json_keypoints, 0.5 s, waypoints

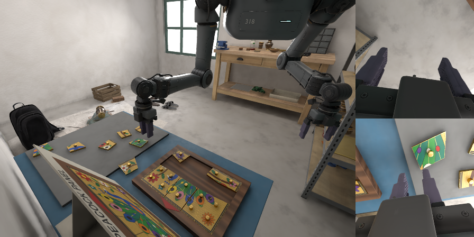R 311 -471 75, 0 0 -100, -53 -85 0, 29. L 200 276 53, 0 0 -100, 0 -100 0, 94. Base. Camera 902 -251 496, -86 -12 -49, -14 99 0
{"right": {"points": [311.2, -471.9, 194.8, 324.5, -450.9, 74.9, 298.4, -492.1, 74.7]}, "left": {"points": [199.6, 275.7, 172.5, 199.7, 218.7, 52.5, 199.7, 332.7, 52.5]}, "base": [0.0, 0.0, 0.000]}

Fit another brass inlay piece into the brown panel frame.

{"right": {"points": [254.1, -611.1, 183.7, 264.0, -588.6, 63.7, 244.3, -633.2, 63.6]}, "left": {"points": [199.8, 275.6, 172.5, 199.8, 218.6, 52.5, 199.8, 332.6, 52.5]}, "base": [0.0, -0.2, 0.000]}
